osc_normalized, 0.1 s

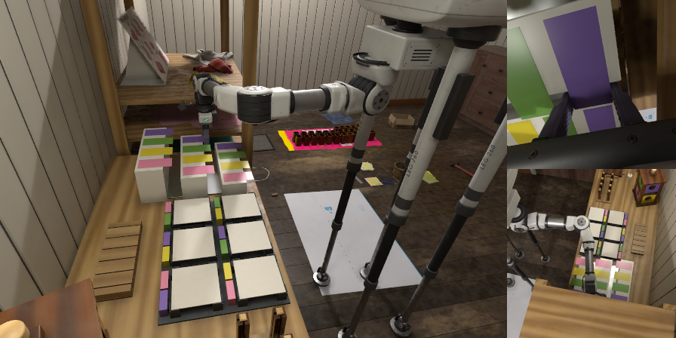R 719 -282 90, 0 0 -100, 2 -100 0, 50. Base. Camera 753 798 659, -18 -82 -55, -98 19 4

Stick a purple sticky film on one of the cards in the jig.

[0.000, 0.000, 0.019, 0.000, 0.000, 0.000, 0.19, 0.000, 0.000, 0.000]
